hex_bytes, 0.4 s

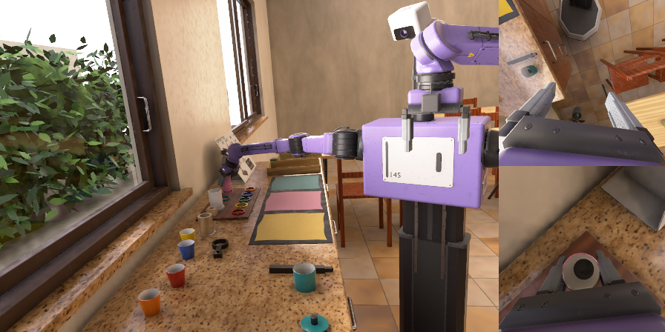R -177 474 1727, -38 83 40, 69 -2 72, 52. L 382 168 731, 0 100 0, 78 0 -63, 94. Base. Camera 543, -2 23 97, 99 10 0

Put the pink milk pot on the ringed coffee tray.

7D67FF84C800800800817800800800800800800000800800800
